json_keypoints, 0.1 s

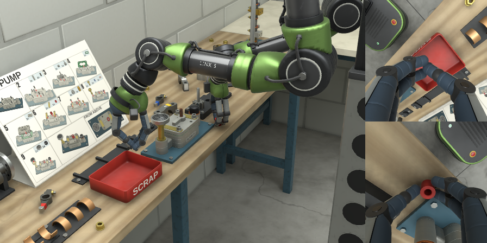R 385 -141 820, 0 0 -100, -74 67 0, 17, tips 0 -17 145, 12 16 146, -12 17 147. L 394 297 954, 0 0 -100, 77 64 -1, 0, tips 0 4 145, 12 -5 146, -12 -5 146. Base. Camera -284 1150 1578, 47 -75 -47, -86 -51 -3
{"right": {"points": [385.7, -140.6, 940.3, 399.0, -152.8, 820.2, 371.7, -128.2, 820.3], "thumb": [0.0, -17.1, 145.3], "index": [11.5, 16.0, 146.3], "middle": [-11.5, 17.4, 146.8]}, "left": {"points": [394.7, 297.3, 1074.0, 401.8, 303.3, 953.9, 386.5, 290.5, 954.0], "thumb": [0.0, 3.6, 144.7], "index": [11.5, -5.3, 146.0], "middle": [-11.5, -5.3, 146.0]}, "base": [0.0, 0.0, 0.000]}

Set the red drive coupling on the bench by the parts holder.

{"right": {"points": [385.9, -141.0, 959.7, 400.3, -154.2, 839.7, 370.7, -127.6, 839.8], "thumb": [0.0, -18.6, 145.2], "index": [11.5, 17.6, 146.2], "middle": [-11.5, 19.0, 146.7]}, "left": {"points": [394.4, 300.3, 1072.3, 401.5, 306.5, 952.3, 386.2, 293.6, 952.4], "thumb": [0.0, 1.5, 143.7], "index": [11.5, -3.4, 145.2], "middle": [-11.5, -3.4, 145.2]}, "base": [0.2, 0.1, 0.000]}
